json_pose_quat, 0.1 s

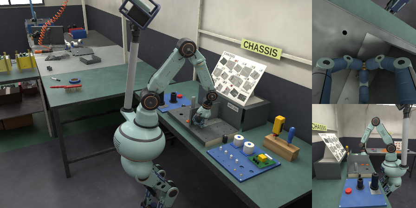R 298 -88 42, -18 15 -97, 9 99 13, 7, tips 0 -11 132, 10 5 132, -10 6 132. Base. Camera -631 -1295 961, 40 80 -45, 90 -44 0
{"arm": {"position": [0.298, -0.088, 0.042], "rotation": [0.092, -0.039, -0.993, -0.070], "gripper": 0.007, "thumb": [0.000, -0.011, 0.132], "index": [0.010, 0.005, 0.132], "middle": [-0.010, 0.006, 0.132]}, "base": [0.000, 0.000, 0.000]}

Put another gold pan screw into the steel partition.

{"arm": {"position": [0.298, -0.088, 0.041], "gripper": 0.000, "thumb": [0.000, -0.010, 0.131], "index": [0.007, 0.004, 0.130], "middle": [-0.007, 0.004, 0.130]}}
